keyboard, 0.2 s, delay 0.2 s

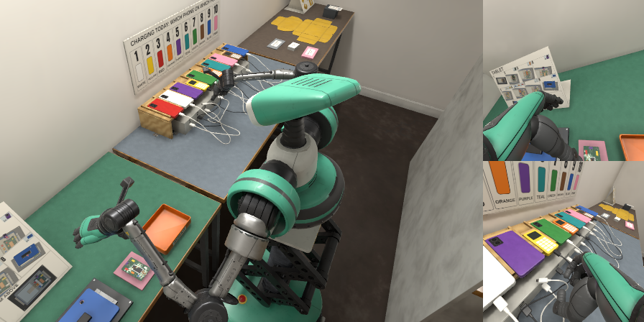R -84 870 1281, -39 92 5, 17 1 99, 12, tips 17 28 106, 17 66 108, 7 44 75, -10 40 66, -21 39 60. L -346 812 465, 1 98 18, 100 0 -3, 96, tips 15 12 123, 21 -106 124, 4 -106 125, -13 -107 122, -28 -104 102. Base. Camera 1014, 5 72 70, 100 -6 0

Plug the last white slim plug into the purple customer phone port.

R> a12 f21 w9 k2 q4 x1
